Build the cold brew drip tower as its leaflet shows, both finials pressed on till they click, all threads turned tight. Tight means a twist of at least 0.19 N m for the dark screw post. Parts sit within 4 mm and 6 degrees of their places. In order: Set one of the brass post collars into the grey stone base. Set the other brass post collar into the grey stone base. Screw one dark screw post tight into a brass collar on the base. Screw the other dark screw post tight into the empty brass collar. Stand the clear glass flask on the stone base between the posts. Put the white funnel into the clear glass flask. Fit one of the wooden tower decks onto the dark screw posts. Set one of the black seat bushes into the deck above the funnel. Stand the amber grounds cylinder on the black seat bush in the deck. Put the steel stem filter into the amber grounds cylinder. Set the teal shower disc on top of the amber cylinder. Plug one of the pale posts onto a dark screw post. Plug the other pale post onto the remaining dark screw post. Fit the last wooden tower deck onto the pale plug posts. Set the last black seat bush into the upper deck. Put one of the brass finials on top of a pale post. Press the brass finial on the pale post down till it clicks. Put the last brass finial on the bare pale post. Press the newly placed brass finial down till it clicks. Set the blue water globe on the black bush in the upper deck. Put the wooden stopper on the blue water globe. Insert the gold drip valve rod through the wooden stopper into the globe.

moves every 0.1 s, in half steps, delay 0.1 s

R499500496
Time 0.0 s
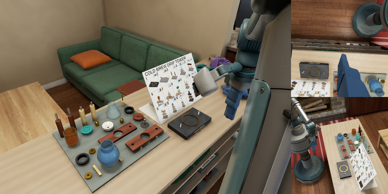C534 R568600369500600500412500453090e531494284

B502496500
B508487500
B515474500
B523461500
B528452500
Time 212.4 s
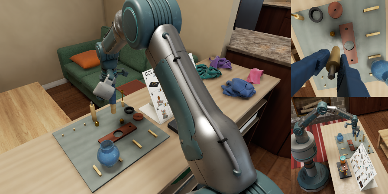C534 R463633433499600501523501403023e504523358

R625460492499502498500
R626460494
R624458495499502498500
R625458496499502498500
R625460498
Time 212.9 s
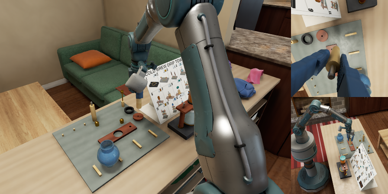C534 R495623431499600500521500402023e521510352

R625460498
R623460497499502498500
R619460498
R613462498
R594470498
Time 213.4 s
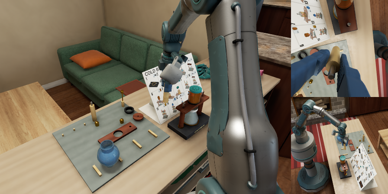C534 R526613431499600500520500402023e535504346

R573478498
R544498499
R520514498
hold
R499504496
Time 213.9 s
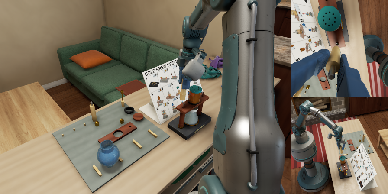C534 R543611430499600499520500402023e542503345

hold
hold
R499496498
hold
R497498499
R495498497
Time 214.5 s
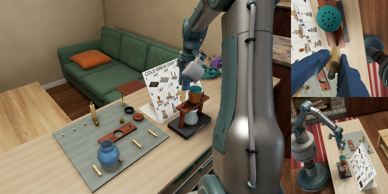C534 R543612430500600500520500402023e542503345

hold
hold
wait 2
R504498499
R508500500
R508502500
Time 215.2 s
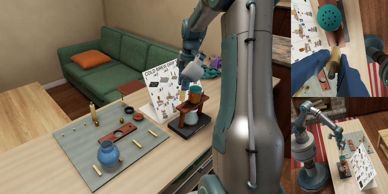C534 R542612430500600500520500402023e542503345

R508502498
R508500498
R508500500
R508500500
R508504500
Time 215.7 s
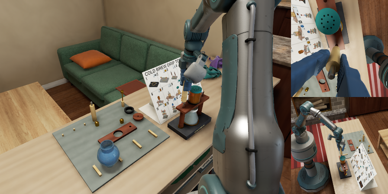C534 R545613431500600500520500402023e542504346

R503506497
R499508498
R497508497
R499508496
R501510496
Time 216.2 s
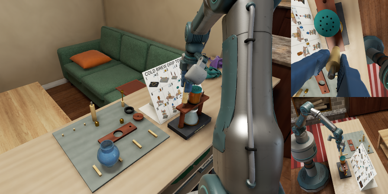C534 R546615431500600500520500402023e543505347

R501510497
R499510498
R499508498
R499508498
R501508496
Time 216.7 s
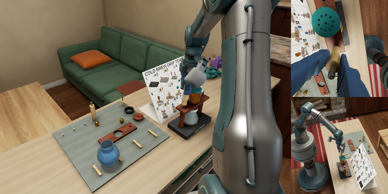C534 R545618431499600499520499402023e543506348

R501510496
R499510496
R499510498
R499508498
R499508498
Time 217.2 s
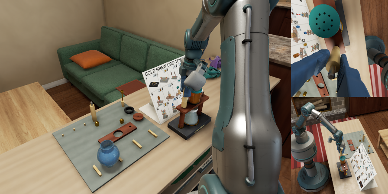C534 R545622431499600500520500402023e543506350

R501506496
hold
R501498497
hold
hold
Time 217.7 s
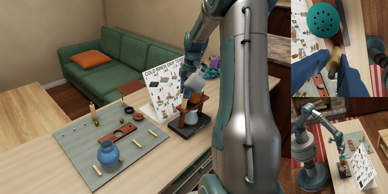C534 R545623431499600500520500402023e543507350

R499498498502500499511
hold
R501496496
R499496496
hold
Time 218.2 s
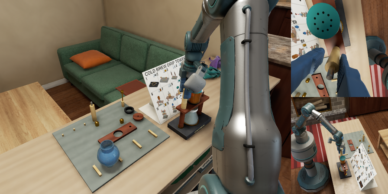C534 R546623431499600500520500402034e543507350

hold
hold
R501494496
R500488494
R500470494
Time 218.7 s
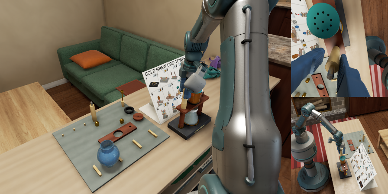C534 R546623431499600500520500402034e543507350

R498448494498500501500
R497424497
R491418499500502500508
R461446502500504500500
R422484506501506502500
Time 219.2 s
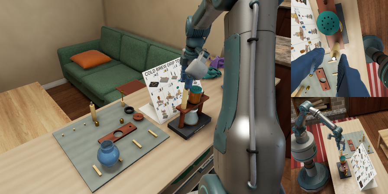C534 R544608431499600500519500402034e543503344

R390514511499508503500
R376524514499512503500
R372530513499514504500
R371532511500516506500
R371536511500516506500
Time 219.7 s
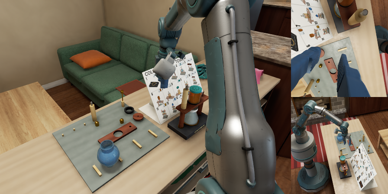C534 R516613435497600499510499400042e533506349

R372538513502518506500
R373540515502518508500
R372538513502518508500
R374540512500518508500
R372540513500518506500
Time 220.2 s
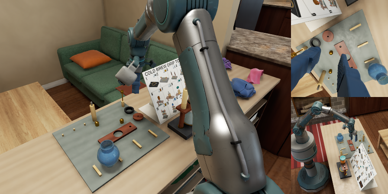C534 R483623439493600500494500400042e519515357

R375542514502518506500
R373542515502518508500
R375542514502516508500
R377542516502514506500
R379540515502512506500
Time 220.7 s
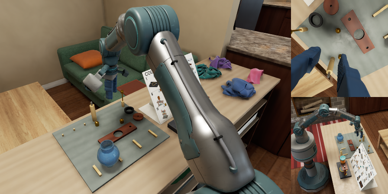C534 R451634444489599502479500402042e502530364

R385538515502512506500
R405534511
R427532508503504503500
R462530506
R486530502
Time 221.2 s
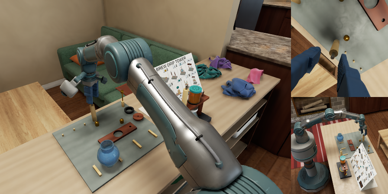C534 R426644447488599504472500404042e488551368

R503518501
R504506499
hold
hold
hold
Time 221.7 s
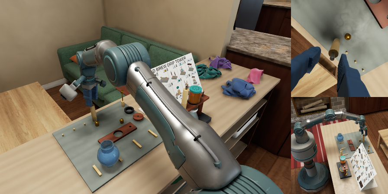C534 R426648447487599504472500404042e486554369

hold
R504498499
R506498498
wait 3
R502514499
R501530502
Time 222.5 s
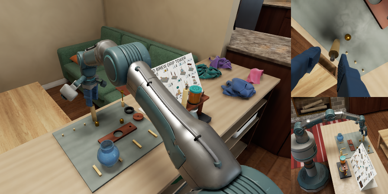C534 R426648447487599504472500404042e487554369

R502544499
R502544499
R503540497498500501500
R502530499500500500475
R503516501
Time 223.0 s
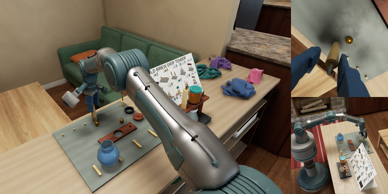C534 R426657448487599504472500404042e485560371

R503504501
R503496501
hold
hold
hold
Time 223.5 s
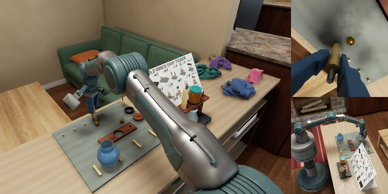C534 R426660448487599504472500404023e485562372

R504474499500500500490
R506448498
R516416499
R533402498
R566402504
R596420505498500501500
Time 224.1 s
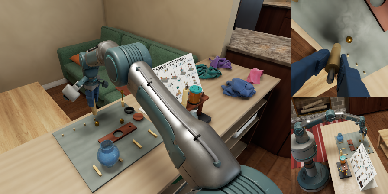C534 R429647449487599504472500404023e488552370

R618436507
R624444507
R624448507500502500500
R624450507
R624450509
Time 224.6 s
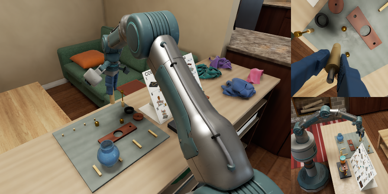C534 R457630451486599504472500404023e505532367

R624452509
R624452509499502498500
R626454507
R626454507
R624456507500502500500
